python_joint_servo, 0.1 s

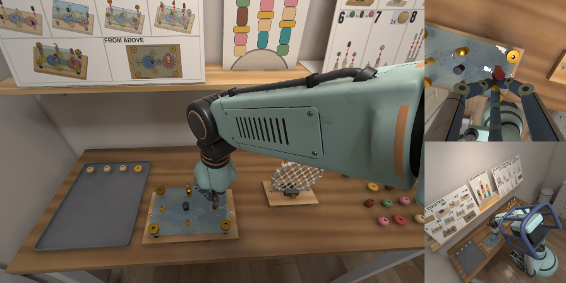R joints -32 -4 109 -9 63 140, 360 185 93, 1 -1 -100, -26 -96 1, 9, tips 0 -13 146, 10 6 147, -11 7 146. Torso joints 28. Base. Head -3 42. Camera 105 206 518, 74 -4 -67, -5 -100 0
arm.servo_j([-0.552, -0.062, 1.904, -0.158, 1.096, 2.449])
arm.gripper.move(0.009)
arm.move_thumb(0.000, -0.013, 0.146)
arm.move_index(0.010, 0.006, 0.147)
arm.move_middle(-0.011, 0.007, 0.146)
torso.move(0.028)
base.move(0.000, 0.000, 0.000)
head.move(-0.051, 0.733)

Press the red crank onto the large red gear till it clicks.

arm.servo_j([-0.548, -0.061, 1.909, -0.152, 1.085, 2.448])
arm.gripper.move(0.000)
arm.move_thumb(0.000, -0.002, 0.140)
arm.move_index(-0.005, -0.002, 0.137)
arm.move_middle(0.002, -0.002, 0.138)
